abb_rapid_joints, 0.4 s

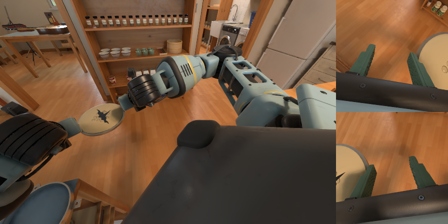R joints 129 60 -98 132 -137 86 90, 541 -285 142, 71 -20 -67, -26 -97 1, 60. L joints 106 9 -72 100 -150 92 66, 598 -46 141, 73 -13 -68, -19 -98 -2, 59. Torso joints 330. Base. Head -54 44. Camera 187 -68 455, 42 -59 -69, -81 -58 0
T_ROB_R: MoveAbsJ [129.1,60.1,-97.7,132.2,-136.5,85.5,90.0], vmax, fine, tool0;
T_ROB_R: g_MoveTo 59.9;
T_ROB_L: MoveAbsJ [105.6,8.7,-71.8,99.9,-150.0,92.0,66.4], vmax, fine, tool0;
T_ROB_L: g_MoveTo 59.0;
Set_torso [330.1];
Set_base [0.0,0.0,0.0];
Set_head [-54.4,43.8];

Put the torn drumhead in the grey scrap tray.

T_ROB_R: MoveAbsJ [128.9,59.7,-97.4,132.3,-136.5,84.2,90.2], vmax, fine, tool0;
T_ROB_R: g_MoveTo 62.4;
T_ROB_L: MoveAbsJ [105.4,8.1,-71.6,100.0,-149.6,90.9,66.4], vmax, fine, tool0;
T_ROB_L: g_MoveTo 61.6;
Set_base [1.4,-2.4,-0.1];
